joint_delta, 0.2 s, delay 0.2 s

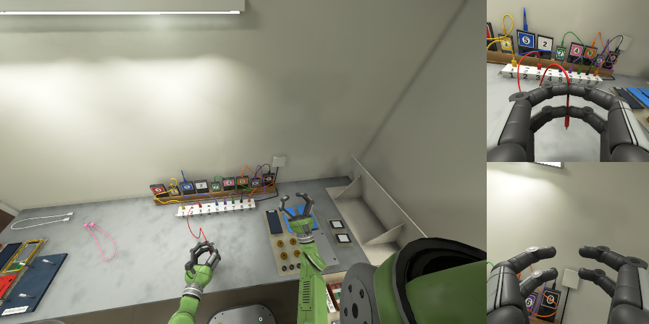R joints 29 -28 10 97 -55 65 99, 459 -264 266, 84 11 53, -4 -96 27, 30, tips 19 -23 131, 18 23 131, -18 23 130, -18 -23 131. L joints -36 -64 34 100 68 24 29, 372 91 112, 94 -26 -23, -22 -95 21, 0, tips 18 6 132, 18 -6 132, -18 -8 131, -18 8 131. Torso joints 808. Base. Camera 111 -13 810, 71 -11 -69, -15 -99 0

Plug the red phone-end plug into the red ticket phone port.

R579536505476124757661500i500500500m500500500r500500500 L294534551545781895274501t500479481i500531471m500529475r500471475 T498 B500500500
